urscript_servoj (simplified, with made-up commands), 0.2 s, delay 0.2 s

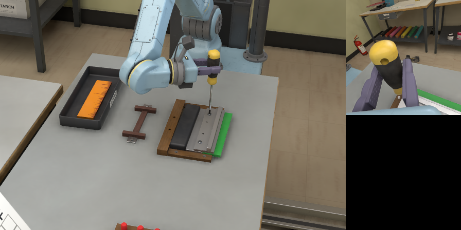R joints 10 41 6 87 7 144 -10, 541 112 169, -46 89 -6, 89 46 1, 30. Torso joints 412. Camera 1795 258 903, -80 -16 -57, -21 98 3
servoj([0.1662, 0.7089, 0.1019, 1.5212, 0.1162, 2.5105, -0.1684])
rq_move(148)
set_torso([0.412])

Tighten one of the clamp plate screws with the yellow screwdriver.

servoj([0.0790, 0.6280, -0.1004, 1.6986, 0.4238, 2.3485, -0.1242])
rq_move(255)
